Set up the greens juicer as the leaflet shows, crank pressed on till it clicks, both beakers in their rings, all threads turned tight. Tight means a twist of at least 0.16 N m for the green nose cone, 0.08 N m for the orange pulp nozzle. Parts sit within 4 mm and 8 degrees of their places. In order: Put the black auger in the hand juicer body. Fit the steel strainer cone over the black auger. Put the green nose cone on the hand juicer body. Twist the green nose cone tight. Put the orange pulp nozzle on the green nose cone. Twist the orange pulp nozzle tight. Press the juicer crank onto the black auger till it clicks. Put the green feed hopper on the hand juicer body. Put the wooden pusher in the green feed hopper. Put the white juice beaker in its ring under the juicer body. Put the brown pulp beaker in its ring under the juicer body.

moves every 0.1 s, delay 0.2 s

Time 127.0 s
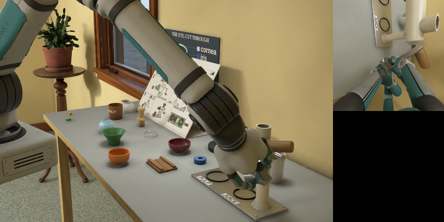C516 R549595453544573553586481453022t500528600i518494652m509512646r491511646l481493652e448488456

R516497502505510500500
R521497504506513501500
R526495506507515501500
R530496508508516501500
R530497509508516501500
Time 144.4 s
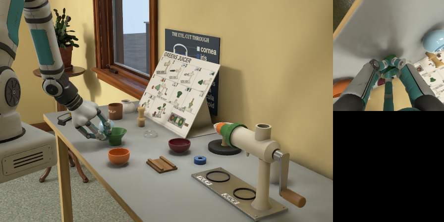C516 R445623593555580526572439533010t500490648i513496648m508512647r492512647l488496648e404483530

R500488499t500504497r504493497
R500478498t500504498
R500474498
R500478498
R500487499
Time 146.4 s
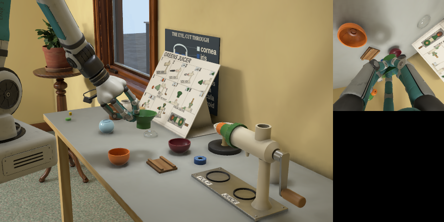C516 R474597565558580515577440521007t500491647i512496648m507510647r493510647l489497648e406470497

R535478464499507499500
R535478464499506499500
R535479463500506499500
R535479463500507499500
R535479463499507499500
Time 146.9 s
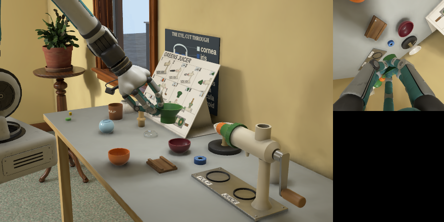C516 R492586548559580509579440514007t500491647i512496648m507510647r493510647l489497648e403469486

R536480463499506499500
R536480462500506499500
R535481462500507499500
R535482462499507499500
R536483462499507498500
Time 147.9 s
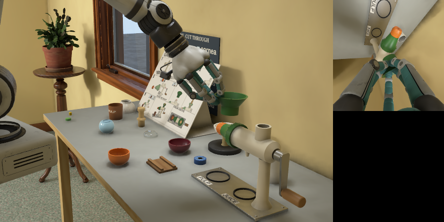C516 R534566505562578494578438494007t500491647i512496648m507510647r493510647l489497648e408469484

R528494469500506498500
R520500477500504499500
R510509488
R503515496500501499500
R499512499
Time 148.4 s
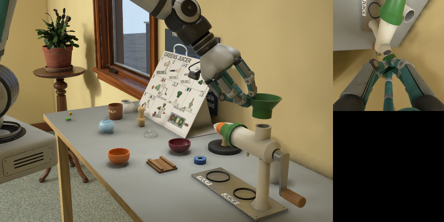C516 R549564489562577488576437487007t500491646i512496648m507510647r493510647l488496647e418471484

hold
hold
hold
hold
hold
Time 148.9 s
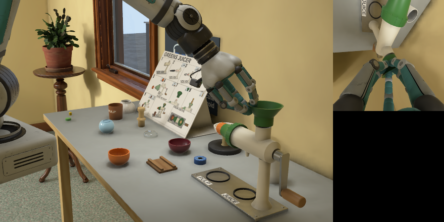C516 R549568489563577487576436486007t500491646i512496648m507510647r493510647l488496647e421472484

R499499500
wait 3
R499502500501500499500
R499505501502500498500
R499507501
R500506500
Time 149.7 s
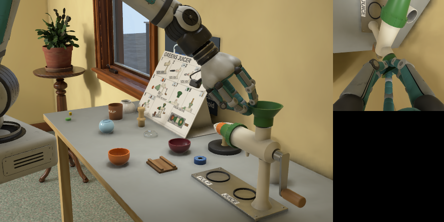C516 R549568489563577488575436486007t500491646i512496648m507510647r493510647l488496647e421471484

R500504500
hold
hold
hold
R499505499501500500500
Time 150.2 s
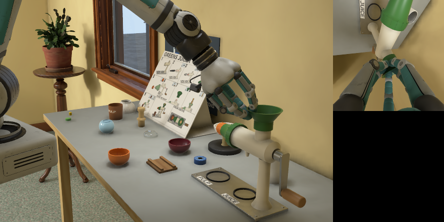C516 R549571490564576489575435485007t500491646i512496648m507510647r493510647l488496647e422472485

R499510499
R499508499
hold
R499499499
hold
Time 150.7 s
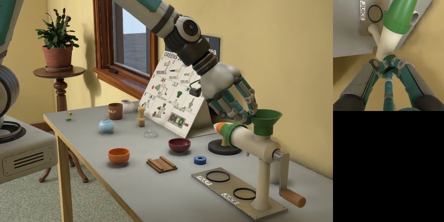C516 R549574490564576489575435485007t500491646i512496648m507510647r493510647l488496647e424472485

Ri494503496r503495497
Rt500499499i497501497m499498498r501498498l503502498
Rt500493500i504499499m502502500r497503499l496500499
Rt500489500i508498499m504506500r495506499l491498499
Rt500490500i508498499m505506500l491498499
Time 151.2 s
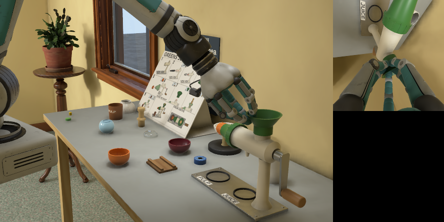C516 R549574490564576489575435485008t500490646i512496647m507511646r493511647l488496647e424472485

Ri506499500r495505500
Rt500498500r498502500
Rr499501501l499499501
hold
Ri500499500l501500500
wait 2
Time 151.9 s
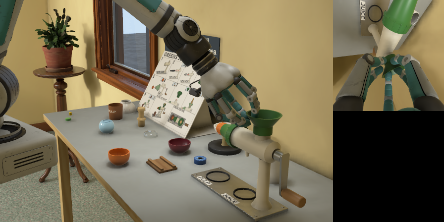C516 R549574490564576489575435485026t500479646i520494646m512517646r488517647l479494647e424472485

R491489501t500496500i504499500m502503500r498503499l497498500
R482479503t500493500i507498500m504506500r496506499l493497500
R476475507500499500500t500490500i510497500m506508500r494509500l490496500
R477479511500498501500t500489500i511496500m507510500r493510500l489496500
R479491522500496502500i509497500l491497500
R481503533500494502500t500495500r496505500
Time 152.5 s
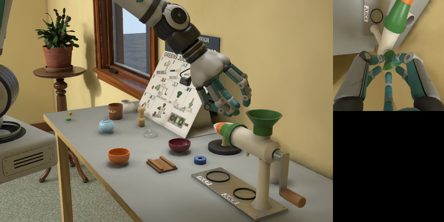C516 R542566492564576490575435486041t500471646i527491646m517523646r484523646l473491646e415470484

R483509536499493502500
R485508534499493501500
R488506526500494501500
R491504519500495501500
R490505521500495502500
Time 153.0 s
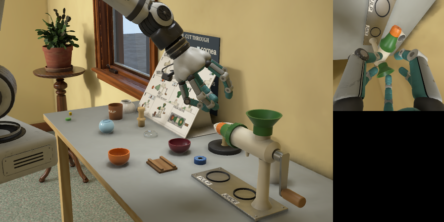C516 R532568509563578496578437495056t500464646i534489646m521529646r479529646l466489646e408469484

R487507527500494502500
R488507526500495501500
R490505521500496501500
R490504520500495501500
R489505522500495502500
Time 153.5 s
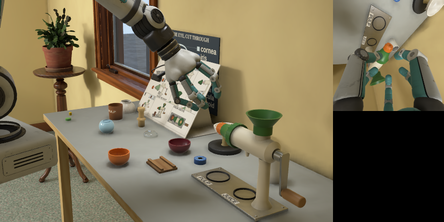C516 R527571520561579500579439502056t500464646i534489646m521529646r479529646l466489646e408469485

R488506525500495502500
R488506526500494501500
R489505523500495501500
R491504519500496501500
R489505522499495501500
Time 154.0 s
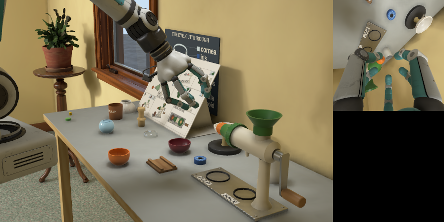C516 R520574535559581506580441511056t500464646i534489646m521529646r479529646l466489646e408469487

R487507527499494502500
R489506525500494502500
R491504519500495501500
R490504520500495501500
R488506525500495501500
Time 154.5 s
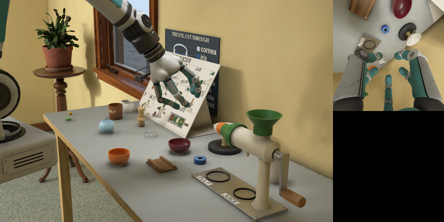C516 R514577547556582510580443519056t500464646i534489646m521529646r479529646l466489646e410470490

R488506526500495501500
R489506523500495501500
R490505520500495502500
R490504520500495502500
R489505524500495501500
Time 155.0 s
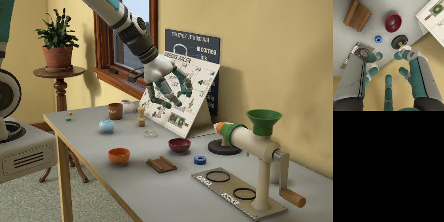C516 R508580559554583514579444526056t500464646i534489646m521529646r479529646l466489646e412471494

R487506527500494501500
R489505523500495501500
R491504518500496501500
R490505521500495502500
R487506526500494502500
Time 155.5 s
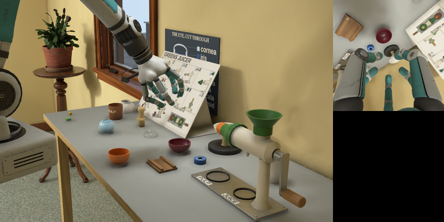C516 R501584574550585518577447534056t500464646i534489646m521529646r479529646l466489646e414472499

R488505524500495501500
R490504520500496501500
R491504520500495501500
R489506522500494501500
R488506525500494501500
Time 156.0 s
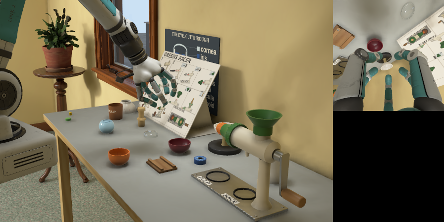C516 R495587586546586522575449541056t500464646i534489646m521529646r479529646l466489646e416474505

R488505525500495502500
R490504521500496502500
R491504518500496501500
R490505522500495501500
R487506527500494501500
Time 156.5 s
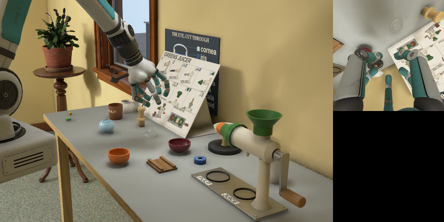C516 R489590599542587525572451549056t500464646i534489646m521529646r479529646l466489646e418477513

R489505524500494501500
R491503519500495501500
R491504520500495502500
R488505525500495502500
R488506525499495501500
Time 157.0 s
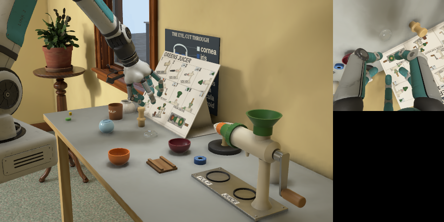C516 R483594612538588528568453556056t500464646i534489646m521529646r479529646l466489646e419480520

R489505522500495501500
R490504520500495501500
R491504520500495501500
R487506528500494502500
R484508535500493502500
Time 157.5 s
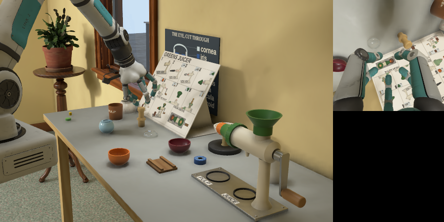C516 R477597624533589530564455562056t500464646i534489646m521529646r479529646l466489646e420485528

R485507532500493502500
R489505523500495501500
R495501511500497500500
hold
hold
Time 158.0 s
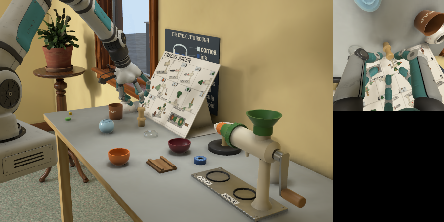C516 R469601641527591532558458570056t500464646i534489646m521529646r479529646l466489646e420492538

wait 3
R500499498
hold
hold
R504508501t500501500i499500500m499499500r501499500l501501500
R506517505t500504500i496501500m498496500r503496500l504502500
R508523507
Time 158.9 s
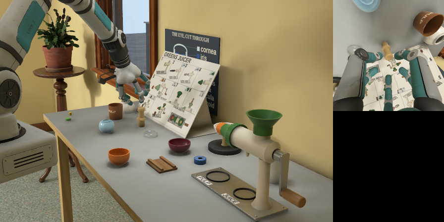C516 R469601641527591533557458570056t500464646i534489646m521529646r479529646l466489646e420493538

R507523507501500501500t500504500m498496500r503496500l504501500
R506520505t500502499i497501499m498497499r502497499l504501499
R505515504t500512495i484506493m489486493r510486493l517505493
R503507502t500501500i499501500m499500500r501499500l501500500
Rt500505498i493502497m495494497r505494497l508502497
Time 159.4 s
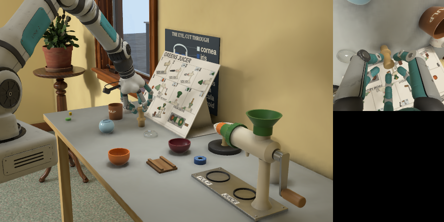C516 R472611645526591533558458570047t500469646i530490646m519525646r482525646l470490646e424500544

R500499498t500495503i506498504m505506504r496506504l493498504
hold
hold
Rt500500501i501500501m500500501r500500501l500500501
Rt500504500i496501500m497496500r503496500l505502500
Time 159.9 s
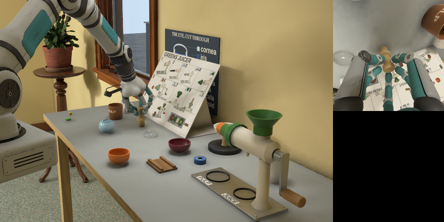C516 R473614646526591533558458570039t500472646i526492646m516522646r484522646l474492646e424502545

Rt500505500r503495500
Rt500505500i495502500m496495500r503495500l506502500
Rt500505500i495502500m496496500r503495500l506502500
Rt500505500i495502500m496496500r503495500l506502500
Rt500505500i495501500m496495500r504495500l506502500
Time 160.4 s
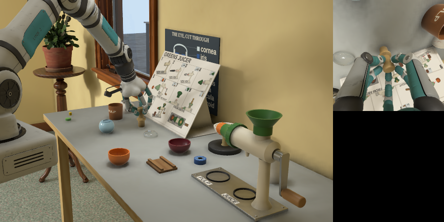C516 R473615646526591533558458570033t500475647i524492647m515520647r486519647l477493647e424502545

Rt500501500i499500499m499498499r501498499l503501499
Rt500504497i493502496m495493495r505493495l508502495
Rt500508495i487504493m492488492r508489492l514504492
R500497499t500511494i484506491m489486491r510487491l517505490
R500487499m490488492
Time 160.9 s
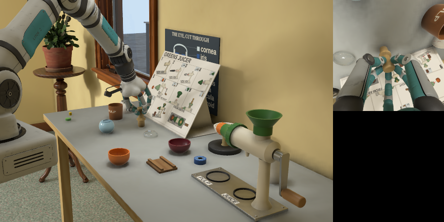C516 R473615646526591533558458570025t500479647i521493647m512516647r488516647l481494647e424502545

R500476499
R500473498m491488492
R500478498i485505492
R500487499
R500495499
